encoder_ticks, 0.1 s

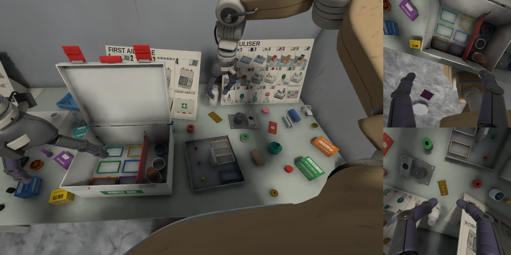R joints 116 23 -130 72 -68 31 47, 483 -310 174, 0 0 -100, 1 100 0, 38, tips 0 -28 146, 0 27 147. L joints 133 23 -108 121 -69 33 -82, 311 170 261, 0 0 -100, 0 -100 0, 126, tips 0 75 146, 0 -74 147. Torso joints 556. Base. Camera 88 -29 567, 56 -23 -79, -38 -92 0
3366,2315,566,2869,1270,2396,2580,38,0,-28,146,0,27,147,3562,2307,823,3428,1262,2423,1121,126,0,75,146,0,-74,147,556,0,0,2048

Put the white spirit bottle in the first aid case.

3365,2315,566,2867,1271,2394,2579,38,0,-28,146,0,27,147,3562,2307,823,3427,1262,2423,1120,126,0,75,146,0,-74,147,556,0,0,2048
